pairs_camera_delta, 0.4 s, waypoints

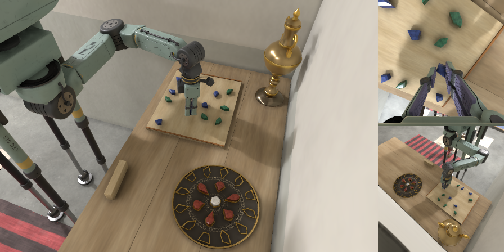R 4 -67 1003, -1 65 76, 19 75 -64, 21. Base. Camera 794, 0 -65 -76

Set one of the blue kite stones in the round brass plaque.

position x=+68 y=+105 z=-95 rotation rx=+0.4 ry=-13.0 rz=-16.0 grip=-20
